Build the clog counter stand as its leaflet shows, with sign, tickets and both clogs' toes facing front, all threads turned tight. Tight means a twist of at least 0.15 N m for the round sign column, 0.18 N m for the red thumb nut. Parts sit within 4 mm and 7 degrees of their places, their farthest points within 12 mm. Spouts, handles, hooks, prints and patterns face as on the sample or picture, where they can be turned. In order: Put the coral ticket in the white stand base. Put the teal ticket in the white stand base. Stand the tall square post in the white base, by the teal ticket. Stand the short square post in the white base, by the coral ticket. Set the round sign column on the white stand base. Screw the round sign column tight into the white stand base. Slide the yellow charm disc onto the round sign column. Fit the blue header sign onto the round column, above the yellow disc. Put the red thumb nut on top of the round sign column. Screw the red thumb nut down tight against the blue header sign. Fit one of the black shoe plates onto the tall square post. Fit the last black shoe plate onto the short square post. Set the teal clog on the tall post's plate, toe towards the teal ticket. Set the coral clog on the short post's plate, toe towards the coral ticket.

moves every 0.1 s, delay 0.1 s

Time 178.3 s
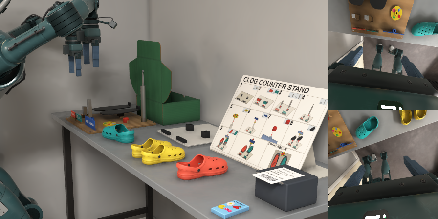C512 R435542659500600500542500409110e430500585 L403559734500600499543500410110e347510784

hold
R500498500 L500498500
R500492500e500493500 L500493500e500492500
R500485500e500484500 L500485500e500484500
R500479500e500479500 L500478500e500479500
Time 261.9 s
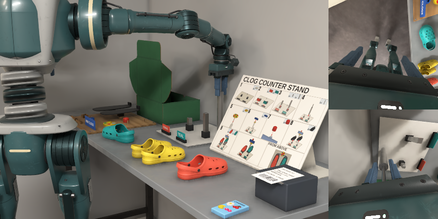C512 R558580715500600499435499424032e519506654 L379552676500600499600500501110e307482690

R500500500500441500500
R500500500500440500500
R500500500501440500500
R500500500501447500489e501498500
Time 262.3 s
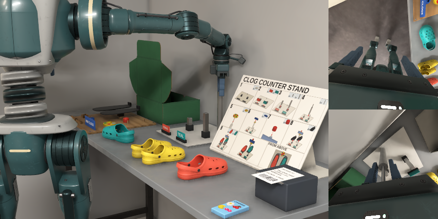C512 R558580715500600499516499401032e519507654 L379552676500600499600500501110e307482690

R500500500500489500500
R500500500499534500500
R500500499499556500500
R500500499499561500500
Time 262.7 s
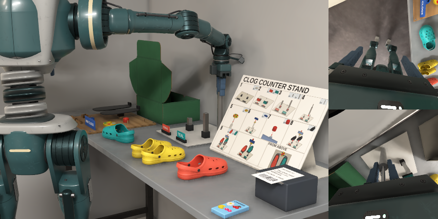C512 R558581715500600499513499401025e519507654 L379552676500600499600500501110e307482690

R500500500499561500500
R500500500499558500500
R500500500500544500500
R500500500500529500500
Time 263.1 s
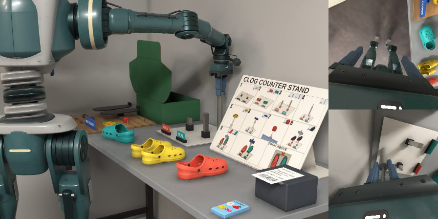C512 R557581715500600499433499425024e519507654 L379552676500600499600500501110e307482690

R501500500500522500500
R501500500500520500500e500497502
R501500501500520500500
R501500501500515500510
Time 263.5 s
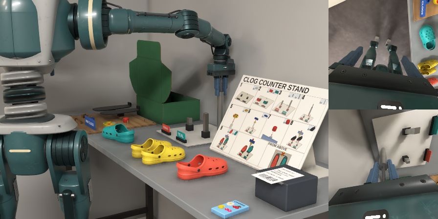C512 R557581715500600499413499451024e520506654 L379552676500600499600500501110e307482690

R501500501500487500507
R500500500500457500500
R499500500500442500500
R500500499500439500500
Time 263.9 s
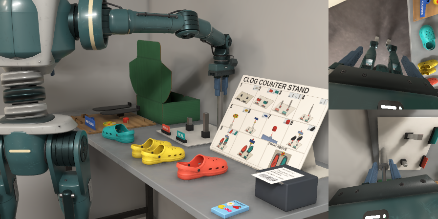C512 R558581715500600499432499426031e519506654 L379552676500600499600500501110e307483690

R500500500500439500500
R500500500500440500500
R500500500500439500500
R500500500500447500489e500499502
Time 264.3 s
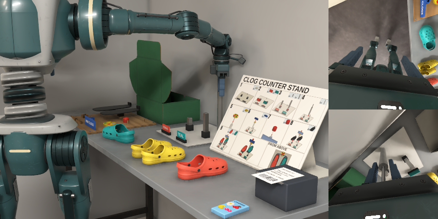C512 R558581715500600499516499401031e519507654 L379552676500600499600500501110e307483690

R500500500500489500500
R500500500500534500500
R500500499500557500500
R500500500500561500500
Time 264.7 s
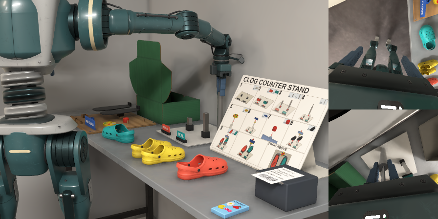C512 R558581715500600499513499401025e519507654 L379552676500600499600500501110e307483690

R500500500499561500500
R500500500499560500500
R500500500500560500500e500496501
R500500500500553500510
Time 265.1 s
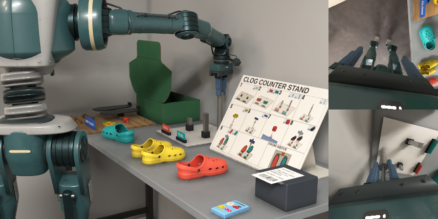C512 R558581715500600499430499428024e519507654 L379552676500600500600500501110e307483690

R500500501500511500507
R500500501500466500500
R500500500500444500500
R500500500500440500500
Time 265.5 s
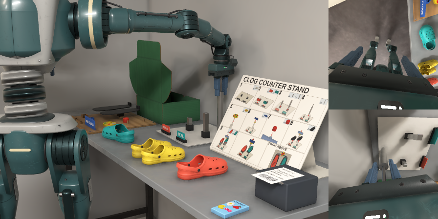C512 R557581715500600499433499426031e519506654 L379552676500600499600500501110e307482690

R500500500500439500500
R500500500500439500500
R500500500500440500500
R500500500500444500500
